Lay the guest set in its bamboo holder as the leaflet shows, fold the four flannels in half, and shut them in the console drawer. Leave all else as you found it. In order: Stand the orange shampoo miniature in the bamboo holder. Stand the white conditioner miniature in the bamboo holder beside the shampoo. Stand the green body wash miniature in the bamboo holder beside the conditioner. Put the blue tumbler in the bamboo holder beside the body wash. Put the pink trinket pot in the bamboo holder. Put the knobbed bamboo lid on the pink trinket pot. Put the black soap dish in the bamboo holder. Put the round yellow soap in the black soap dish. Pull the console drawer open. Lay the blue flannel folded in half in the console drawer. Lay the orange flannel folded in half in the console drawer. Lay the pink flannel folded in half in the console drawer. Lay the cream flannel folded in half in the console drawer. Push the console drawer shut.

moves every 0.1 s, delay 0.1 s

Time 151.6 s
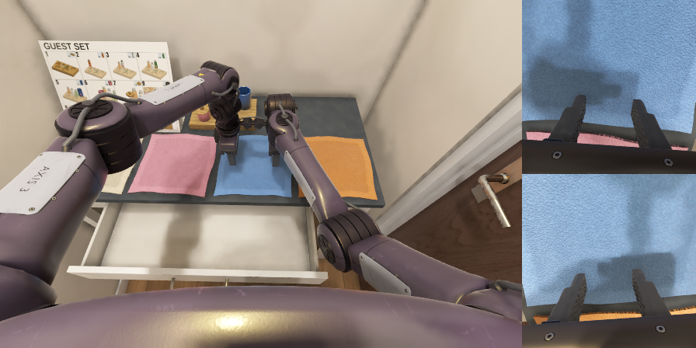C558 R513661368500600500502500600050e542606282 L478660369500600501498501400050e443567308 E500557

hold
R500505499e504497505 L499505498
R499511498 L499511498
R500513498 L500513498
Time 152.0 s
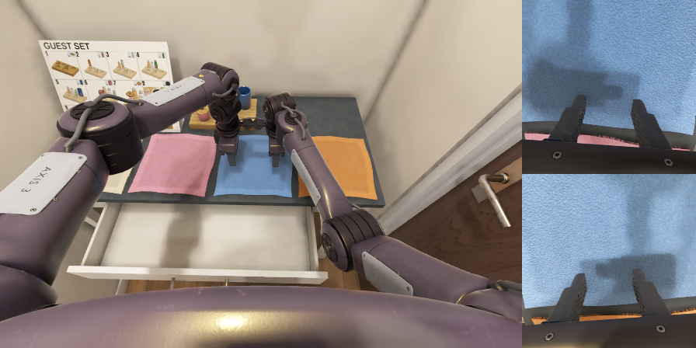C558 R513662369500600500502500600050e544606282 L478662369500600500498500400050e443568308 E500557

R500512499 L500512498
R500508499 L499509497
R500505499500500500500 L499505497
R500503498 L500502498500500500500
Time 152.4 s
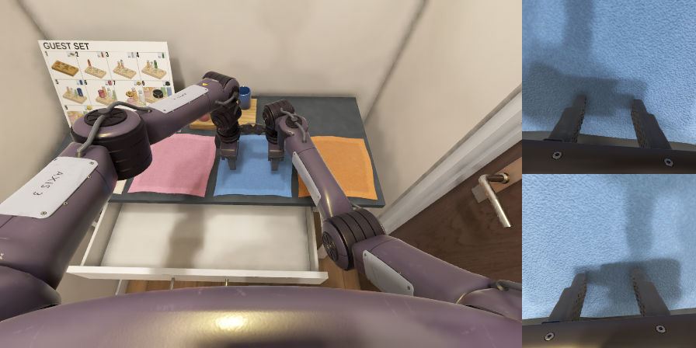C558 R512667368500600500502500600050e544606283 L478667369500600500498500400050e446571307 E500557

R501502498 L500502498
R501501499
hold
hold
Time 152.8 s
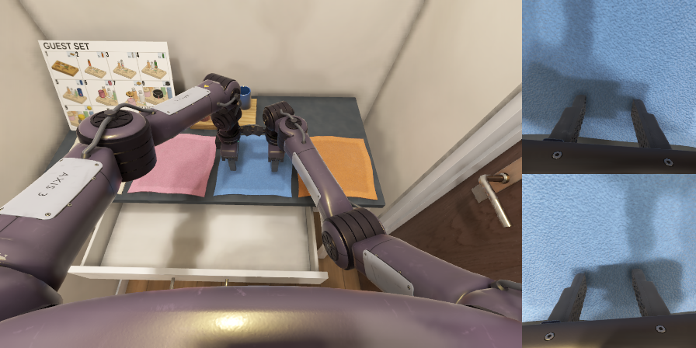C558 R513668368500600500502500600050e544606283 L478668369500600500498500400050e447571307 E500557

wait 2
R500499498
L499498496
R499499498
L499498497
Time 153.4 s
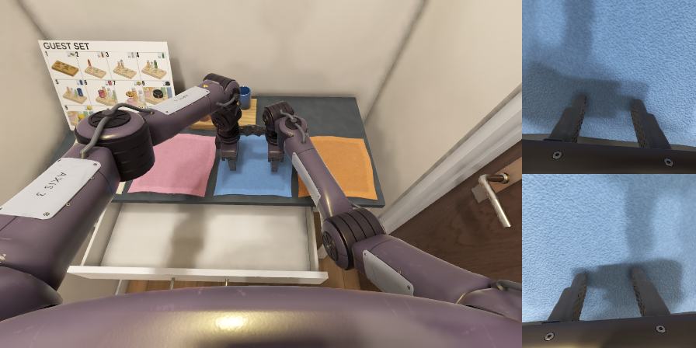C558 R512668368500600500502500600050e544606283 L478668369500600500498500400050e447571307 E500557

hold
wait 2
R501500499 L500500497
R501501499
R501502499 L500501497
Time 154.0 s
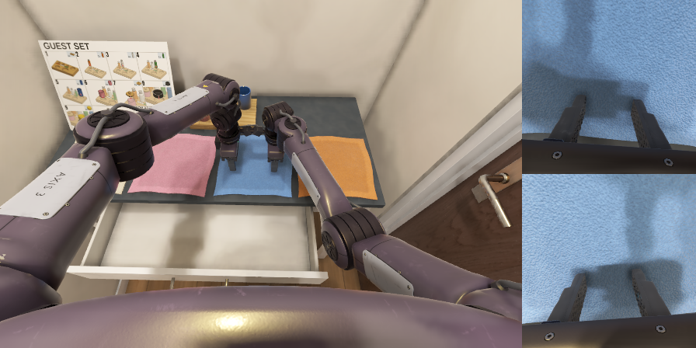C558 R512669368500600500502500600050e544606283 L478668369500600500498500400050e446571307 E500557

R501502498
R500502498
R500502498500500500494 L499500497500500500494
hold
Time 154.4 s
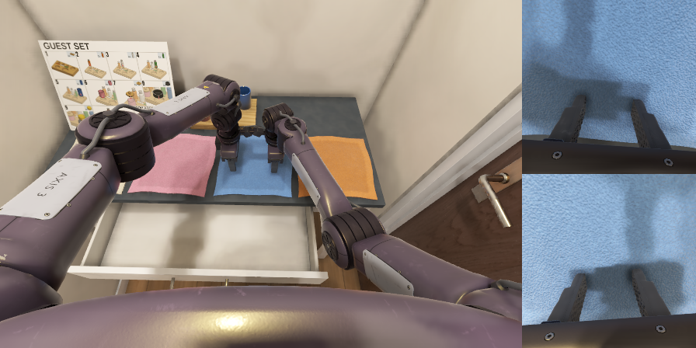C558 R512670368500600500502500600050e544606283 L478669369500600500498500400050e447571307 E500557

L500500498
R500501498 L500500498
L500501497
R500502499
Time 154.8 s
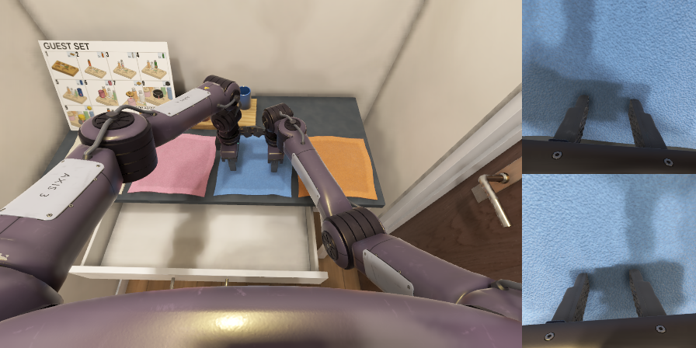C558 R512670368500600500502500600044e544606283 L478670369500600500498500400044e448572307 E500557

R500502499500500500494 L499500497500500500494
L499500498
L500500498
L500501498
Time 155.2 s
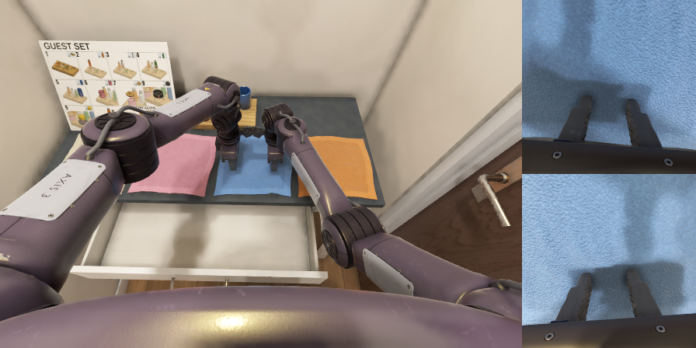C557 R512670369500600500502500600039e544605284 L478670369500600500498500400038e448572307 E500557

R501502498500500500493 L499501498500500500494
hold
R501502498500500500494 L499501497500500501494
hold
